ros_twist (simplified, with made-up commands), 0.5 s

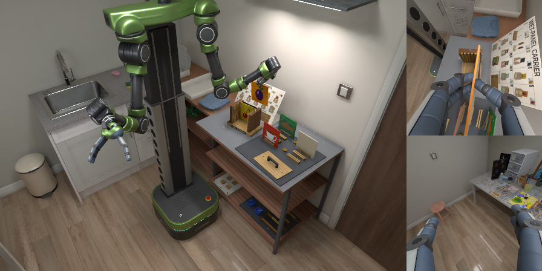R 478 -558 558, 71 -50 -51, -57 -82 0, 126, tips 0 -75 146, 12 74 147, -12 74 147. L 200 561 379, -50 -14 -85, -14 99 -8, 0, tips 0 7 144, 12 -7 146, -12 -8 146. Base. Camera 1390 -717 1331, -65 43 -63, 58 81 -4

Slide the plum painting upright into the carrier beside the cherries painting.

right_twist: {linear: {x: -0.006, y: 0.002, z: 0.003}, angular: {x: 0.00, y: 0.00, z: 0.00}}
right_gripper: {position: 0.126}
right_thumb: {thumb_x: 0.000, thumb_y: 0.000, thumb_z: 0.000}
right_index: {index_x: 0.000, index_y: 0.000, index_z: 0.000}
right_middle: {middle_x: 0.000, middle_y: 0.000, middle_z: 0.000}
left_twist: {linear: {x: -0.006, y: 0.001, z: 0.000}, angular: {x: 0.00, y: 0.00, z: 0.00}}
left_gripper: {position: 0.000}
left_thumb: {thumb_x: 0.000, thumb_y: 0.000, thumb_z: 0.000}
left_index: {index_x: 0.000, index_y: 0.000, index_z: 0.000}
left_middle: {middle_x: 0.000, middle_y: 0.000, middle_z: 0.000}
cmd_vel: {linear: {x: -0.002, y: 0.001}, angular: {z: 0.000}}
